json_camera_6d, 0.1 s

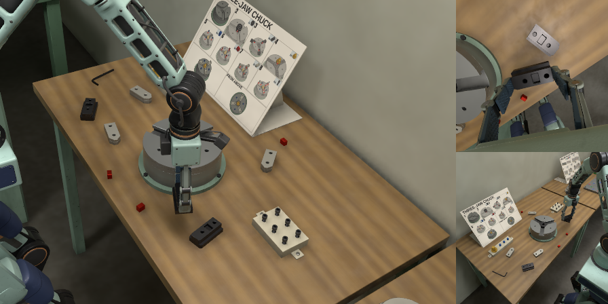R -105 91 1307, -8 75 66, 17 66 -73, 78. Base. Camera 1049, 8 -75 -66
{"arm": {"position": [-0.105, 0.091, 1.307], "rotation": [0.983, -0.051, 0.176, 0.166, 0.661, -0.732], "gripper": 0.078}, "base": [0.000, 0.000, 0.000]}

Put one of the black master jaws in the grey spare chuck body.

{"arm": {"position": [-0.109, 0.069, 1.340], "rotation": [0.993, 0.004, 0.121, 0.087, 0.671, -0.736], "gripper": 0.064}, "base": [0.000, 0.000, 0.000]}
